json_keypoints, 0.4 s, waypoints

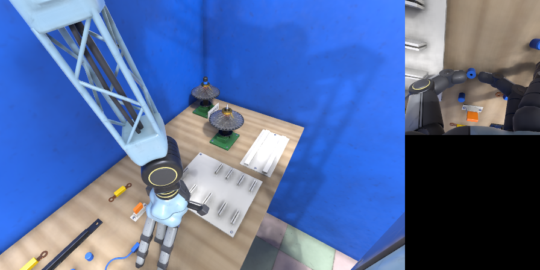R 468 211 6, 0 0 -100, -57 82 0, 21, tips 0 -23 158, 30 125 157, 0 21 160, -30 125 157. Camera 184 282 597, 64 -39 -66, -53 -85 -1
{"arm": {"points": [468.2, 211.2, 125.8, 479.6, 194.3, 5.8, 456.4, 227.7, 5.8], "thumb": [0.0, -23.2, 157.9], "index": [30.3, 124.8, 156.7], "middle": [0.0, 20.8, 160.1], "ring": [-30.3, 124.8, 156.8]}}

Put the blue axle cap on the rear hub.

{"arm": {"points": [468.2, 211.0, 125.9, 475.9, 199.4, 5.9, 459.9, 222.3, 5.9], "thumb": [0.0, -17.8, 158.1], "index": [30.3, 124.9, 156.6], "middle": [0.0, 12.4, 160.2], "ring": [-30.3, 125.2, 157.0]}}
